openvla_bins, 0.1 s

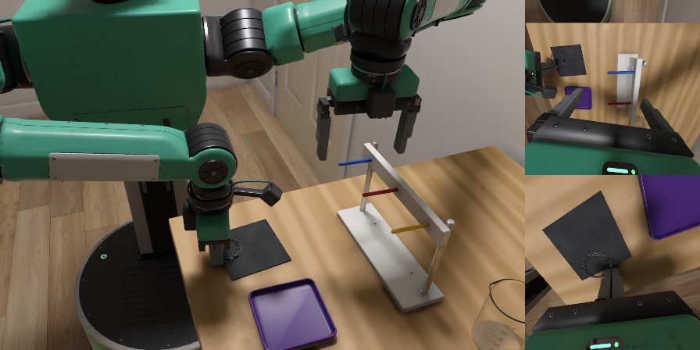R -77 134 760, -1 78 62, 11 62 -78, 1. L 148 -42 676, -1 78 63, 99 -9 12, 110. Camera 1403, 0 -78 -63

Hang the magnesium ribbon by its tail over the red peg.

129 123 123 128 128 128 10 128 128 128 128 128 128 255
